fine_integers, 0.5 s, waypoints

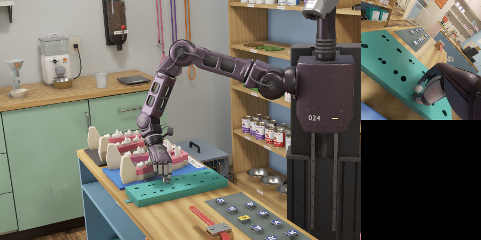R 194 -511 39, 0 0 -100, 77 64 0, 13, tips 13 21 105, 13 58 106, 5 37 62, -8 34 55, -17 33 50. Base. Camera 1787 19 712, -92 -27 -27, -27 96 -5
19397,-51117,3918,13295,28430,-35,1335,1262,2123,10468,1261,5773,10556,549,3663,6217,-811,3366,5543,-1750,3325,4999,0,0,0

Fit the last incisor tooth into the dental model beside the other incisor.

19414,-51117,3962,13301,28426,-36,0,1272,3139,10472,1376,4639,10569,545,3676,6228,-814,3392,5516,-1774,3326,4970,-14,7,-2
